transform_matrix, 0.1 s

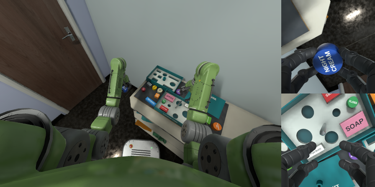R 463 -300 198, 0 0 -100, 89 46 0, 38, tips 18 -27 147, 18 27 147, -18 27 146, -18 -27 147. L 547 171 134, 0 0 -100, -47 88 0, 34, tips 19 24 147, 18 -26 147, -18 -25 146, -18 24 146. Base. Camera 102 4 784, 52 4 -85, 7 -100 0
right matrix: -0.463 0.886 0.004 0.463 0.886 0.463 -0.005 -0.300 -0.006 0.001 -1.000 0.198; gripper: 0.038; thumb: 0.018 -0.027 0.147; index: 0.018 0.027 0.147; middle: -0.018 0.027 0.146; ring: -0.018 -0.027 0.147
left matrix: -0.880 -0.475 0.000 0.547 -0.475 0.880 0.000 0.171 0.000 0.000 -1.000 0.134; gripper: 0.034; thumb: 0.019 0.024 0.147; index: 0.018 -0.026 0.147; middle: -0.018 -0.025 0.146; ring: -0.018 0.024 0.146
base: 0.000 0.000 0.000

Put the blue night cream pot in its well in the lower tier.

right matrix: -0.463 0.886 0.004 0.463 0.886 0.463 -0.004 -0.300 -0.005 0.001 -1.000 0.198; middle: -0.018 0.026 0.146; ring: -0.018 -0.026 0.147
left matrix: -0.880 -0.474 0.000 0.547 -0.474 0.880 0.000 0.172 0.000 0.000 -1.000 0.134; gripper: 0.019; thumb: 0.019 0.011 0.143; index: 0.018 -0.007 0.141; middle: -0.018 -0.008 0.141; ring: -0.018 0.008 0.141
base: 0.000 0.000 -0.018
